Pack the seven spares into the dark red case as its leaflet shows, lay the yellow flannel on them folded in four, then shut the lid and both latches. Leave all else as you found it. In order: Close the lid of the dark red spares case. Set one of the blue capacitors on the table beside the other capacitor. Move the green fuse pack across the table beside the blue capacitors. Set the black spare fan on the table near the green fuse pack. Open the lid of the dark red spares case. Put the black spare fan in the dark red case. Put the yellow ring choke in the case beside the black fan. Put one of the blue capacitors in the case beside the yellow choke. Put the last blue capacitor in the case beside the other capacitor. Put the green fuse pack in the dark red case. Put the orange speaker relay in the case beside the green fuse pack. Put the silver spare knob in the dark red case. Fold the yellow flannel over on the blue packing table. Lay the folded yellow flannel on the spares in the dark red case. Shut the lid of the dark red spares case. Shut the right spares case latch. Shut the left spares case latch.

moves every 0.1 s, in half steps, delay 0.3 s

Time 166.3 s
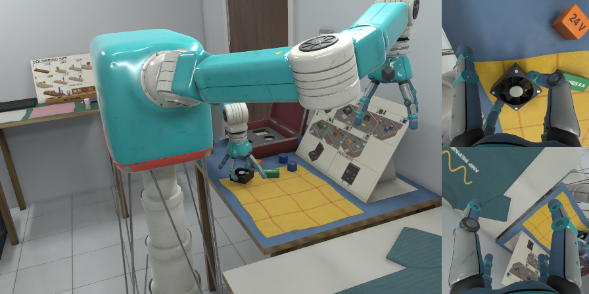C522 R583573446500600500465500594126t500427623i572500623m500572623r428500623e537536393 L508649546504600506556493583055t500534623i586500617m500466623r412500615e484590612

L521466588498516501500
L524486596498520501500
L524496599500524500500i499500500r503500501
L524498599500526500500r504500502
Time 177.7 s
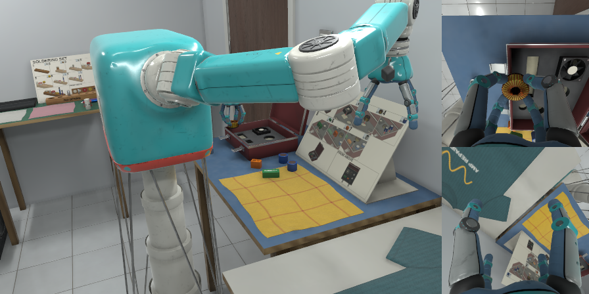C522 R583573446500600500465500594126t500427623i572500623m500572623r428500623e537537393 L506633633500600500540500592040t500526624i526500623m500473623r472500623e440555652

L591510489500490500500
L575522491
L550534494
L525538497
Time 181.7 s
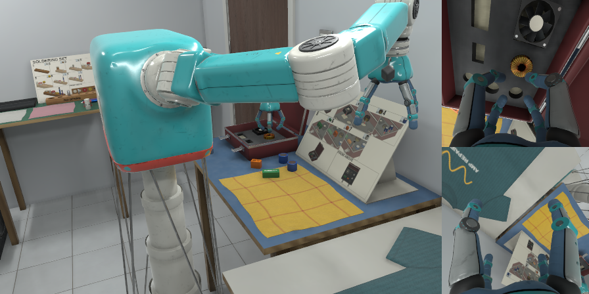C522 R583573446500600500465500594126t500427623i572500623m500572623r428500623e537536393 L541638619500600500517500599046t500530623i530500622m500471622r470500622e473566638

L511498409t500501500
L511502416m500499500
L509508430
L508514445
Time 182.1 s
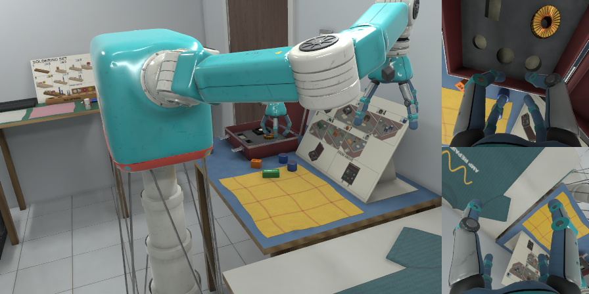C522 R583573446500600500465500594126t500427623i572500623m500572623r428500623e537536393 L545637598500600500517500599048t500531623i531500623m500470623r470500623e481568631

L504520465
L501524484
L499514496
L499504498
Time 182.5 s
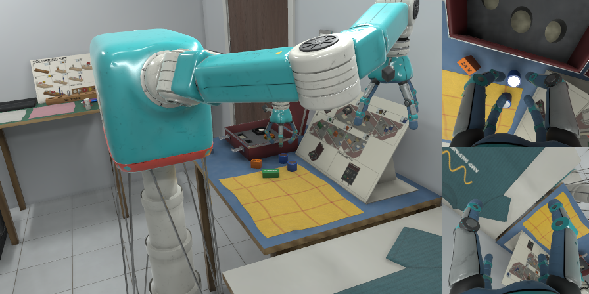C522 R583573446500600500465500594126t500427623i572500623m500572623r428500623e537536393 L547639582500600500517500599049t500531623i531500623m500469623r469500623e487571622

hold
hold
L497508500
L496520498
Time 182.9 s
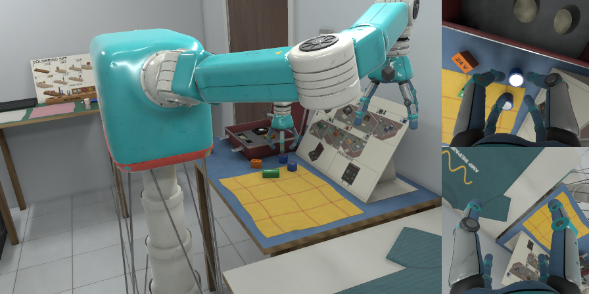C522 R583573446500600500465500594126t500427623i572500623m500572623r428500623e537536393 L547643580500600500517500599049t500531623i531500623m500469623r469500623e488573620

L498528497
L499528498
L500522500
L499516498t500495500i496500500m500505500r505500500
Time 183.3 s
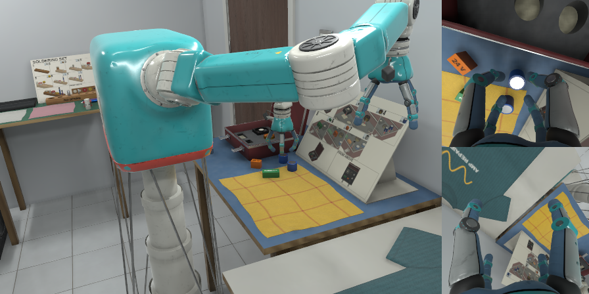C522 R583573446500600500465500594126t500427623i572500623m500572623r428500623e537536393 L547646580500600500517500599049t500531623i531500623m500469623r469500623e488575619

L497508500t500488500i488500500m500512500r512500500
L498504501t500488500i488500500m500512500r513500500
Lt500489500i488500500m500512500r511500500
Lt500497498i496500498m500505497r505500497
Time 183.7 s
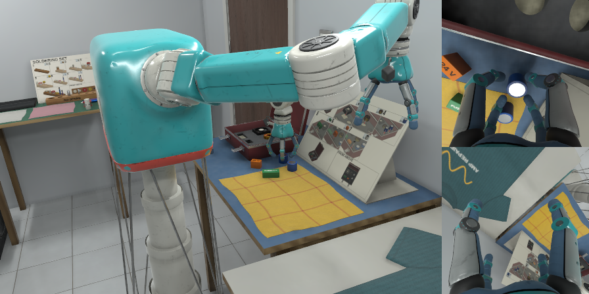C522 R583573446500600500465500594126t500427623i572500623m500572623r428500623e537536393 L547651580500600500517500599044t500528623i529500623m500471623r471500623e488577618

Lt500494496i491500495m500510494r509500494
Lt500490494i486500492m500515492r515500492
Lm500515493
hold
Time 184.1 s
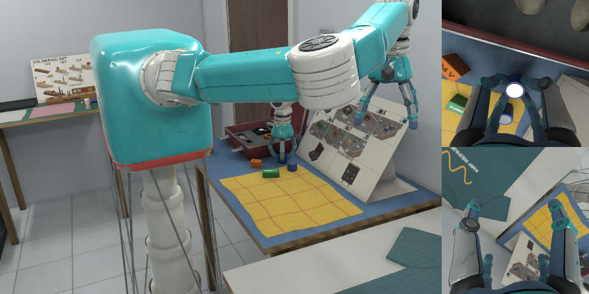C522 R583573446500600500465500594126t500427623i572500623m500572623r428500623e537536393 L547651580500600500517500599031t500521624i523500624m500477624r478500624e488578618

L499486498i486500494m500516493r515500493
L499470498t500490495
L500448503
L499426506500504500500
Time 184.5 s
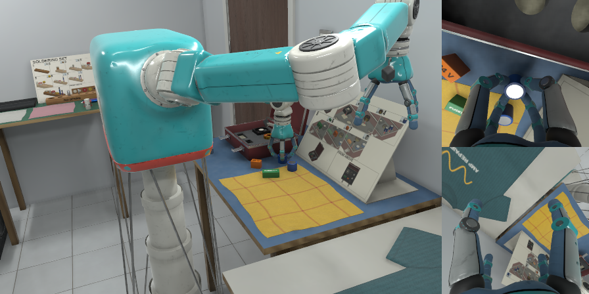C522 R583573446500600500465500594126t500427623i572500623m500572623r428500623e537536393 L547652580500600500517500599030t500521623i522500622m500478623r479500623e488578617

L499416523500508500500
L499422550500510500500
L500442576500512500500
L499470592500512500500
